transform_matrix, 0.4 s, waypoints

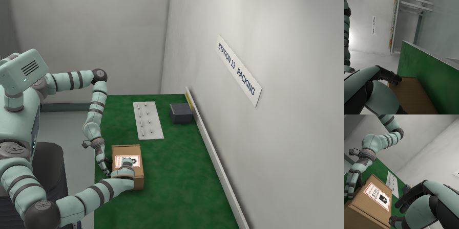R 473 -176 191, 9 36 -93, 24 90 37, 15, tips 13 26 104, 18 53 105, 4 53 105. L 403 -31 58, 55 -23 -81, 8 97 -22, 81, tips 12 11 103, 18 -88 105, 4 -90 105. Base. Camera 399 -1019 1123, 21 78 -59, 98 -19 11
right matrix: -0.967 0.237 0.093 0.473 0.254 0.897 0.361 -0.176 0.002 0.373 -0.928 0.191; gripper: 0.015; thumb: 0.013 0.026 0.104; index: 0.018 0.053 0.105; middle: 0.004 0.053 0.105
left matrix: -0.833 0.085 0.546 0.403 -0.051 0.972 -0.228 -0.031 -0.551 -0.218 -0.806 0.058; gripper: 0.081; thumb: 0.012 0.011 0.103; index: 0.018 -0.088 0.105; middle: 0.004 -0.090 0.105
base: 0.000 0.000 0.000

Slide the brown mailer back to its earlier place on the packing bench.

right matrix: -0.967 0.237 0.092 0.473 0.254 0.897 0.361 -0.176 0.002 0.372 -0.928 0.191; thumb: 0.013 0.025 0.104; index: 0.018 0.054 0.105
left matrix: -0.829 0.081 0.553 0.406 -0.054 0.973 -0.224 -0.032 -0.556 -0.216 -0.803 0.058; thumb: 0.011 0.010 0.103; index: 0.018 -0.089 0.104; middle: 0.002 -0.089 0.106
